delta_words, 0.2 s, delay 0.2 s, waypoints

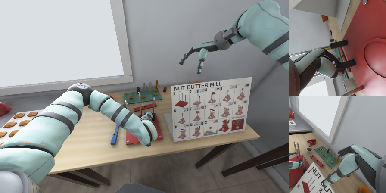R 190 191 400, -35 92 -16, -47 -3 88, 81, tips 13 -10 103, 18 89 104, 3 90 105. L -33 469 343, -56 64 53, -67 3 -74, 6, tips 14 -27 104, 15 -52 106, 5 -38 52. Base. Head 14 35. Camera 1374, -2 67 74, 100 3 0

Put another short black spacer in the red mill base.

R right 1t500500500i500500500m500500500 L right 0 tipaway 0 close 2t500501500i500499500m500500500 B500500500 E505501
